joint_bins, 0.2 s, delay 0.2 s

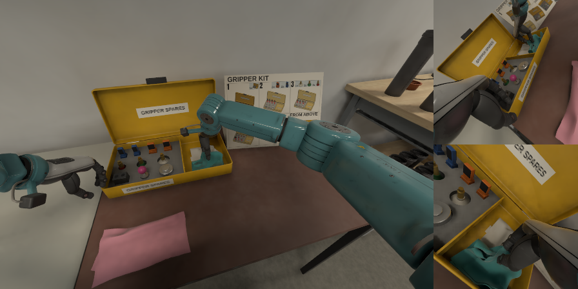R joints 85 18 -77 71 58 -80 52, 613 -95 49, -28 0 -96, 96 0 -28, 0, tips 12 34 124, 21 47 125, 4 50 125. L joints 102 66 -98 120 70 -52 32, 502 233 112, 0 0 -100, -87 48 0, 20, tips 15 -29 124, 21 -65 126, 4 -64 125. Torso joints 252. Base. Head -14 41. Camera 172 -21 495, 73 -19 -66, -25 -97 0

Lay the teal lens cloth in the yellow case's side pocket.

128 123 129 114 126 135 122 0 128 128 128 128 128 128 128 128 128 128 128 128 128 128 128 128 55 128 128 128 128 128 128 128 128 128 128 128 128 128 128 128
